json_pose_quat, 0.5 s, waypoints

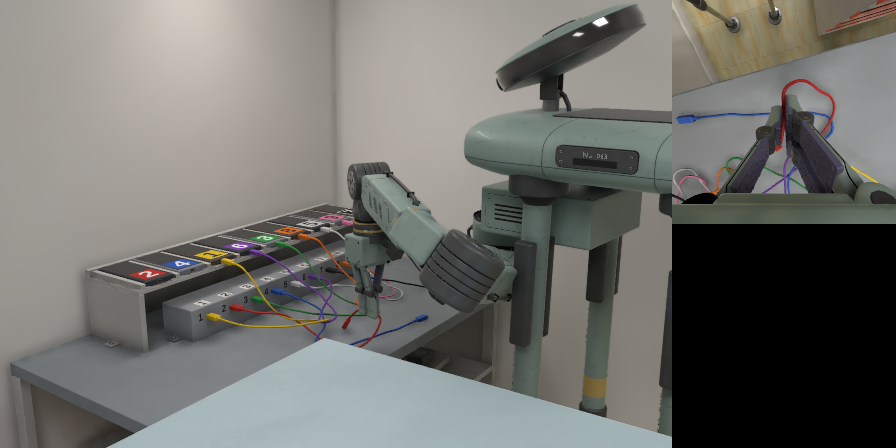R 421 164 81, -1 0 -100, 17 99 0, 2. Base. Camera -457 1178 570, 67 -70 -23, -73 -69 -2
{"arm": {"position": [0.421, 0.164, 0.081], "rotation": [0.006, -0.083, -0.997, 0.001], "gripper": 0.002}, "base": [0.000, 0.000, 0.000]}

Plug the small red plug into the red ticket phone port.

{"arm": {"position": [0.430, 0.171, 0.034], "rotation": [0.001, -0.196, -0.981, 0.000], "gripper": 0.000}, "base": [0.000, -0.001, 0.000]}
